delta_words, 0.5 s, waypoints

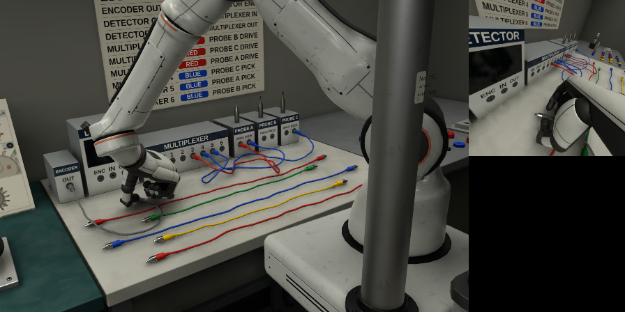R -259 474 1011, -31 92 26, 64 0 77, 11, tips 25 44 154, 25 90 157, 9 62 106, -14 57 93, -30 56 84. Base. Camera 482, -2 34 94, 100 4 0

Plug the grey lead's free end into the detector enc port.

R left 1 down 13 tipaway 0 close 8t499504501i501492500m500500500r500500500l500500500
